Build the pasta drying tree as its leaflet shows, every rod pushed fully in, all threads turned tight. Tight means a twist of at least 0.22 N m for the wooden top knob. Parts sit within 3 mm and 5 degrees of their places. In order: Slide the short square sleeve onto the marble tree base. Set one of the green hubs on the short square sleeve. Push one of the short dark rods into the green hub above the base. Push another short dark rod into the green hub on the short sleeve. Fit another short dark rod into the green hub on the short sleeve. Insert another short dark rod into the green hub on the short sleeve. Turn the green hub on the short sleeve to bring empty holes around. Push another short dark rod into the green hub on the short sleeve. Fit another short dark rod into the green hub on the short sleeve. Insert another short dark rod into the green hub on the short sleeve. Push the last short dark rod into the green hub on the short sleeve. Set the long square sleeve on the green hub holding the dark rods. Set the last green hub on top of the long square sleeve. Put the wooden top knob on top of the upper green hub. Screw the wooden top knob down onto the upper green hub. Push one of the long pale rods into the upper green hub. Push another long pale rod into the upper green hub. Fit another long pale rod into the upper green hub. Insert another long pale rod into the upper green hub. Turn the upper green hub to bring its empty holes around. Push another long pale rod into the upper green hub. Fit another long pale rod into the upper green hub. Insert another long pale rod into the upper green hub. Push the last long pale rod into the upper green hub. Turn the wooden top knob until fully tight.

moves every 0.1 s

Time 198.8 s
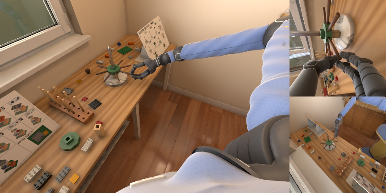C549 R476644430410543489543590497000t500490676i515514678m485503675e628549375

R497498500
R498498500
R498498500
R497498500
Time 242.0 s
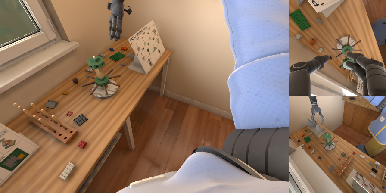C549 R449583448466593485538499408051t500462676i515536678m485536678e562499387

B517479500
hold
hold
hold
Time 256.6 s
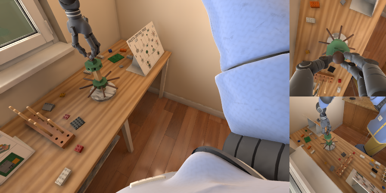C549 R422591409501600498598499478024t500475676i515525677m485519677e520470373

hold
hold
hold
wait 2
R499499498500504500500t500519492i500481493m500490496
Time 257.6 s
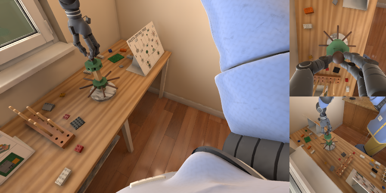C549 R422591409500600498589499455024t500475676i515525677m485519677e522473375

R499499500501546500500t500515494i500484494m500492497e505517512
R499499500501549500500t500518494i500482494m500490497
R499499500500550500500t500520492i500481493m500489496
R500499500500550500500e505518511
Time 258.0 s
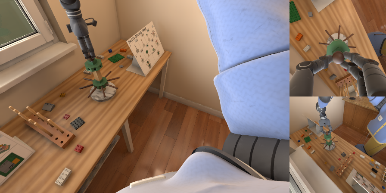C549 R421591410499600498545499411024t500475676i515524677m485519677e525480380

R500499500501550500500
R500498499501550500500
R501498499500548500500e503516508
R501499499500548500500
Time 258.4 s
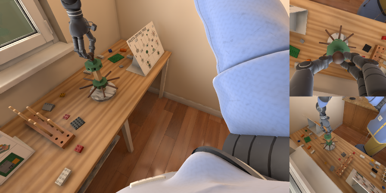C549 R422591410498600499463499407024t500475676i515524677m485518677e527486384

R501498499501548500500
R501498498501548500500e500512506
R501499498500547500500
R501498498500546500500
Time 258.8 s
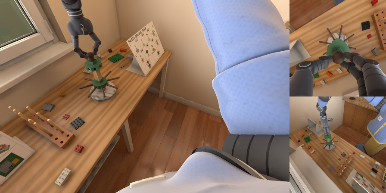C549 R423591411498600501411499455024t500475676i515524677m485518677e529492387

R501498497500544500500e497500500
R501498497500543500500e496493497
R501498496500545500500
R501498496500546500500e497504501
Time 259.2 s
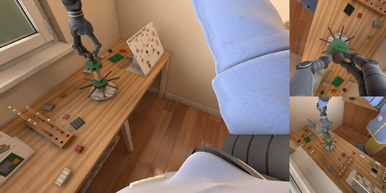C549 R423591411499600502402499521024t500475676i515524677m485518677e529492387

R500498496500544500500e495494496
R500498496500543499500e495498498
R500498496500544500500e496508503
R499498496501545500500e498512505
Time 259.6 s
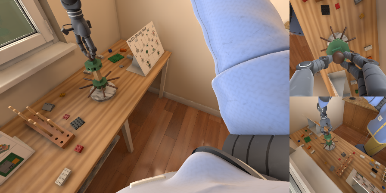C549 R424591410500600502437499578024t500475676i515524677m485519677e528492387

R499498496500533500500e497509504
R499498497500514500500
R499498497
hold
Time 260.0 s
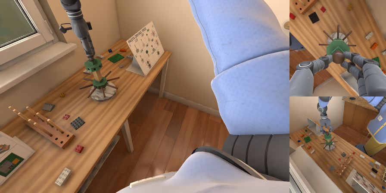C549 R424591410501600502463499593024t500476676i515525677m485519677e528494387

R500499498500500500500
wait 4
R500499499500500500500
hold
hold
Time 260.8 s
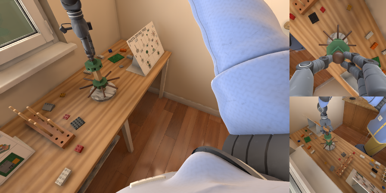C549 R424591410500600502464498593024t500476676i515525677m485519677e529494388

hold
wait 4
R499498498500499500500t500514495i500486495m500492497e497498499
R499498497500497500500t500504499i500496499m500498500e496492496
R499498497500494500500t500499500i500501500m500501500e496491495
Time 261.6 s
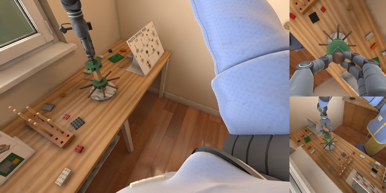C549 R424591410500600502463499593024t500475676i515525677m485519677e528492387

R499498498500492500500t500498500i500502500m500502500
R498499498500484500500t500496500i500502500m500503500
R498499498499475499500t500496500i500503500m500505500
R498499498499464499500t500494500i500506500m500511500
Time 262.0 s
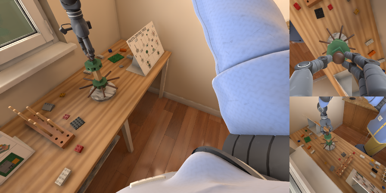C549 R423591410501600501441499580032t500471676i515528677m485523678e527489385

R498499499500455500500t500496500i500504500m500511499
R499499499500452500500i500501501m500508500e501491496
R500498498500451500500m500502500
R500498498500450500500
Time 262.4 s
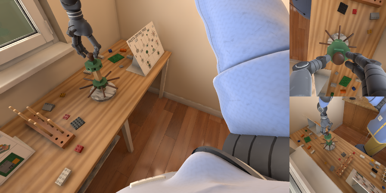C549 R423591410499600502402499522043t500467676i515532678m485533678e528485383

R500499499500451500500m500498500e498489494
R499498500500451500500
R499498500500451500500e496488492
R500499500499451500500
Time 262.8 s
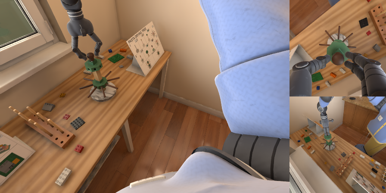C549 R423591410498600501409499458042t500467676i515531678m485532678e527479380

R499498500500450500500
R499498500500450500500e492486491
R499498499500451500500
R499498498500451500500
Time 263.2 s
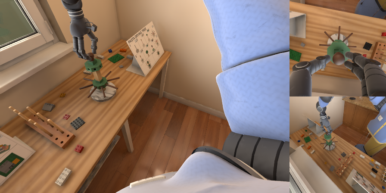C549 R423591410498600499463499407041t500467676i515531678m485531678e525473376

R499499499500451500500e489487488
R498499499500451500500
R499498498500449500500
R499498498500448500500e486485485
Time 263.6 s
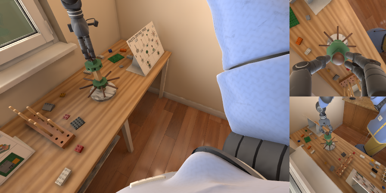C549 R422591410499600498537499407041t500467676i515531678m485531678e520466370

R499498499500448500500
R499498498500449500500
R499498498500449500500e484486483
R499499498500448500500
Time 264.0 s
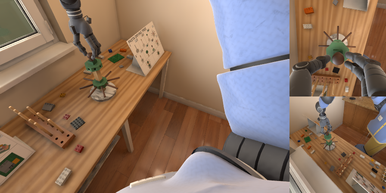C549 R422591410501600498596499471041t500467676i515531678m485531678e514458362

R499498498500448500500
R500498498500449500500
R501498498500451500500
R500499498500453500500e492497493
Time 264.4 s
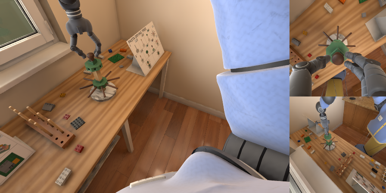C549 R422591410502600499592499538041t500467676i515531678m485531678e508452353

R500498498500454500500e498502501
R500499498499453500500e499503503
R500499498499453500500e499502502
R500499498500454500500e499502502
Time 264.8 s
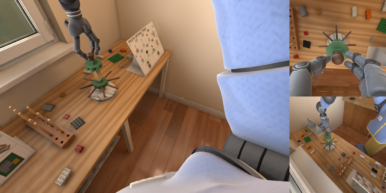C549 R422591409501600500537500593041t500467676i515531678m485531678e508451352

R500498498500467500500e499502502
R500498498500486500500
R500499499
hold
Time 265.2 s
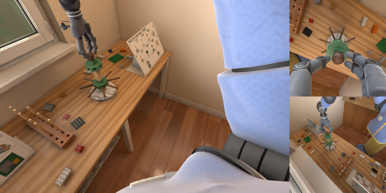C549 R423591409501600501507499600041t500467676i515531678m485531678e508450352

Rt500501501i500498500
Rt500504501i500494500m500496501e500506505
R499499498500502500500t500504500e502508508
R499499498500505500500t500506500i500494500m500495500e502507509
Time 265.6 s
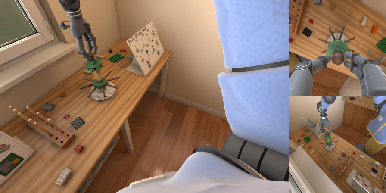C549 R422591409501600500509499600035t500470677i515527678m485529678e509451353

R500499499501508500500t500506500i500496500m500494500e501506508
R499499499501514500500t500503499i500497499m500497499
R499498499500522500500t500510496i500492497m500493497
R499499499500534500500t500514494i500488496m500490496
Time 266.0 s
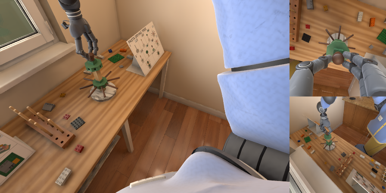C549 R422591409501600501530499595028t500474676i515524678m485524677e511454357

R499499499500546500500i500490497m500492498
R499499500500552500500t500513496i500490497m500492498
R499499500500554500500
R499499500501554500500
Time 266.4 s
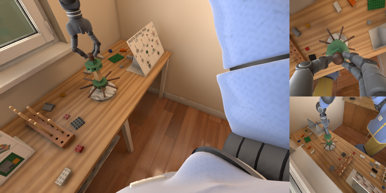C549 R422591410501600499587500549025t500475676i515522678m485522677e516461365

R499500500501552500500m500493498e506520517
R499499500500551500500
R499499500500551500500t500511496i500491497
R500500500500551500500m500494498
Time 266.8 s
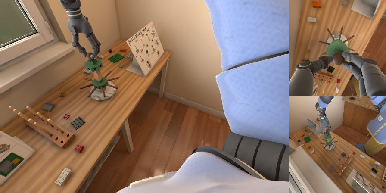C549 R422591410500600498596499472025t500475676i515523678m485523677e521469372

R500500499500550500500t500510497e506519515
R500500499501549500500i500492498
R500500499501549499500
R500500499500549500500
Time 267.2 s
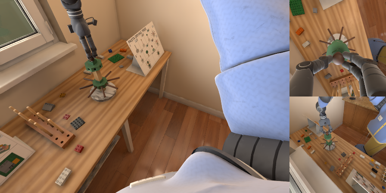C549 R422591410499600499559499419025t500475676i515523678m485523677e524477378

R500500499500549500500e505517511
R501500498500549500500
R500500498501549500500
R500500498500549500500e502516509
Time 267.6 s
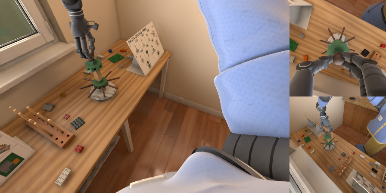C549 R423591410498600499487499401025t500475676i515523678m485523677e528484383

R500500498500548500500
R500500497500547500500t500509497m500494499
R500500497501547500500e500513506
R500500497501547499500
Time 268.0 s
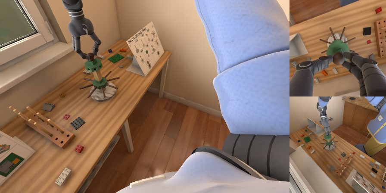C549 R423591410498600500419499442025t500475676i515523678m485523677e529489385

R499500497500546500500
R499500497500545500500
R500500497500544500500e496507503
R499500497500543500500e495501500
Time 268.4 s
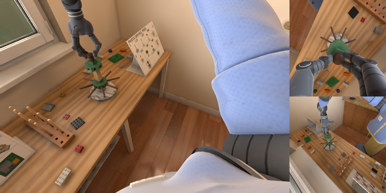C549 R423591410499600501400499507025t500475676i515523678m485523677e529493387

R499500497500543500500t500508498i500493498e494497498
R499500497500544500500e494494496
R499500497500546500500m500495499
R499500497501545500500
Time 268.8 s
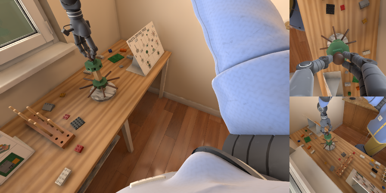C549 R423591409500600501427499568026t500475676i515523678m485524678e528491387

R499500498500530500500e495508503
Rt500506498
Ri500493498
Ri500494498m500495499
